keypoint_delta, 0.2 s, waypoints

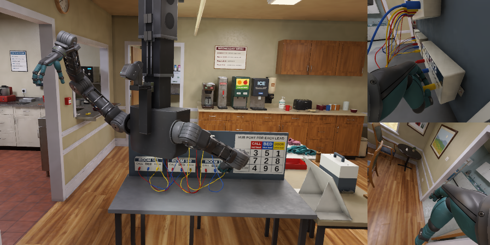R -611 73 1266, 0 100 0, -55 0 -84, 96, tips 15 -12 123, 21 106 124, 4 106 125, -13 107 122. L 314 735 1888, 0 87 50, 100 0 0, 1, tips 15 -36 105, 18 -60 108, 7 -45 63, -10 -43 56. Base. Camera 812, 0 19 98, 100 -3 0

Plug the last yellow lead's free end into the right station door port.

R500501501500499501500499501 L500500498504500501495500501t500502500i500498500m500500500r500500500 B500500500
